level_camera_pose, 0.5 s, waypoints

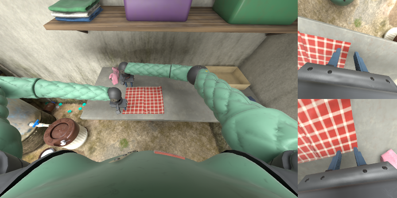R -179 685 619, 0 100 6, -100 0 0, 38. L -208 685 375, 0 100 7, -100 0 1, 41. Base. Head 0 55. Camera 1570, 0 82 57, 100 0 0
R455671405500600506400500500038 L448671344500600507400500501041 B500500500 E500500

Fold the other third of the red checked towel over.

R449672409500600507400500500041 E501500
